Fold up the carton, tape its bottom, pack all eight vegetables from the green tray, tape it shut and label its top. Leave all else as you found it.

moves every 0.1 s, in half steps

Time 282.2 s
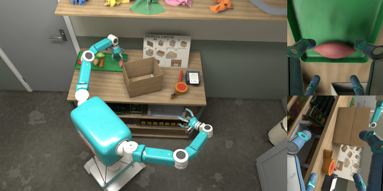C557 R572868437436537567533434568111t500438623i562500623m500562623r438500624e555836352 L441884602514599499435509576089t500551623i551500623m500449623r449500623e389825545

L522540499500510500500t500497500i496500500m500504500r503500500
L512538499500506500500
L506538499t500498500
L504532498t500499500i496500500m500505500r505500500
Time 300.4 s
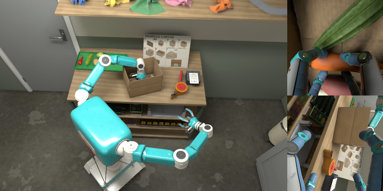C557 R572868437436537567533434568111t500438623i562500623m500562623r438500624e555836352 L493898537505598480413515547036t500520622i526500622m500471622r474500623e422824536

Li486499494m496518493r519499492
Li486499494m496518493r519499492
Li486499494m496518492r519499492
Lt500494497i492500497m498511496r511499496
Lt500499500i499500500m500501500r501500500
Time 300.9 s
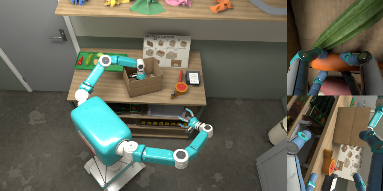C557 R572868437436537567533434568111t500438623i562500623m500562623r438500624e555836352 L493898537505598480413515547036t500521622i526500622m500471622r474500623e422824536

L498494500t500501500i501500500m500499500r499500500
L498492500t500503500i503500500m500497500r497500500
L500488500t500503500i504500500m500496500r497500500
L500482498t500510500i508500500m500492500r493500500
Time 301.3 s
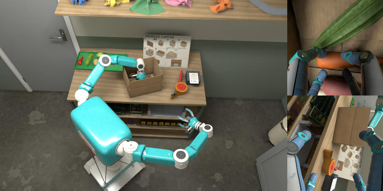C557 R572868437436537567533434568111t500438623i562500623m500562623r438500624e555836352 L493897537505598480413515547042t500524622i529500622m500469622r472500623e422823536

L498468498t500518501i516500501m500485501r485500500
L498448498t500525501i523500501m500478501r478500500
L498428498t500528500i527500500m500473500r474500500
L498410500t500520500i518500500m500482500
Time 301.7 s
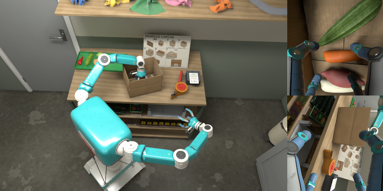C557 R572868437436537567533434568111t500438623i562500623m500562623r438500624e555836352 L493887537505598480413515547087t500549624i550500624m500448624r452500624e421819535

L498402500m500492499
L498400498
L498400498
L498400498
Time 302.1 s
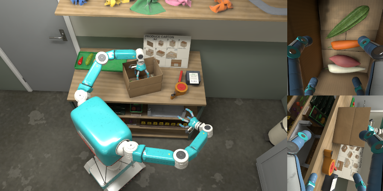C557 R572868437436537567533434568111t500438623i562500623m500562623r438500624e555836352 L493866537506598480413515547106t500559623i559500624m500440623r441500623e420810531

L498400496
L496402498
L487412505502502500500
L468426516
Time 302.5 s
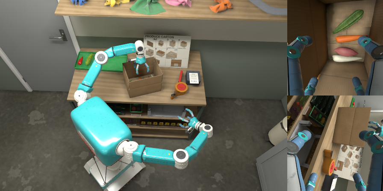C557 R572868437436537567533434568111t500438623i562500623m500562623r438500624e555836352 L492846537505598481413514548106t500559623i559500624m500440623r441500623e421804527

L442444532504506500500
L414466547506508499500
L397484557508510499500e409482526
L388490564508510501500
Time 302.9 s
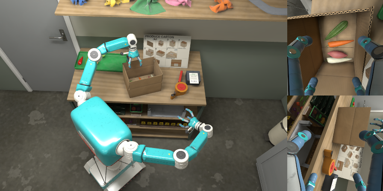C557 R572868437436537567533434568111t500438623i562500623m500562623r438500624e555836352 L479838545505599484415513552106t500559623i559500624m500440623r441500623e407800530

L388490564508510501500
L386490564508510501500
L386490564510510501500
L386490562510510501500
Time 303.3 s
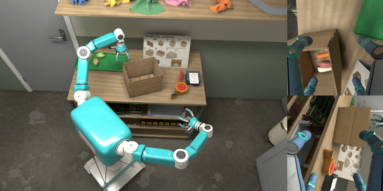C557 R572868437436537567533434568111t500438623i562500623m500562623r438500624e555836352 L452837561504599490420509560106t500559623i559500624m500440623r441500623e387800534

L388496562508512503500
L388506562508512503500
L391522560508510501500e428520500
L395538559510510501500
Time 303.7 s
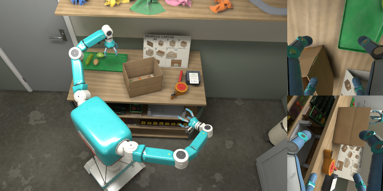C557 R572868437436537567533434568111t500438623i562500623m500562623r438500624e555836352 L428839575502600495426505567106t500559623i559500624m500440623r441500623e371804535

L399550555510510501500
L401560555508510501500
L403564555508510501500
L403564553510510501500
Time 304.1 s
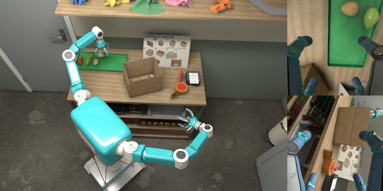C557 R572868437436537567533434568111t500438623i562500623m500562623r438500624e555836352 L407852588502600501431500572106t500559623i559500624m500440623r441500623e357812535

L404564551510510501500
L403564553510510501500
L403566553510510501500
L405566554508510501500
